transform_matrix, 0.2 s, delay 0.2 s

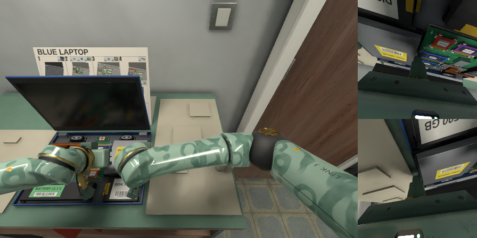R 427 98 31, 58 6 -81, 0 100 8, 0. L 427 245 35, 59 -3 -81, -1 100 -4, 0. Base. Head -1 47. Camera 151 -1 509, 68 -1 -73, -1 -100 0
right matrix: -0.813 0.000 0.582 0.427 0.045 0.997 0.062 0.098 -0.580 0.076 -0.811 0.031; gripper: 0.000
left matrix: -0.809 -0.008 0.588 0.427 -0.032 0.999 -0.031 0.245 -0.588 -0.044 -0.808 0.035; gripper: 0.000
base: 0.000 0.000 0.000
head: -0.014 0.825

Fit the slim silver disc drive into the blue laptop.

right matrix: -0.812 -0.001 0.583 0.427 0.055 0.995 0.077 0.101 -0.580 0.095 -0.809 0.026
left matrix: -0.809 0.001 0.588 0.427 -0.025 0.999 -0.037 0.241 -0.587 -0.045 -0.808 0.031
head: -0.016 0.826
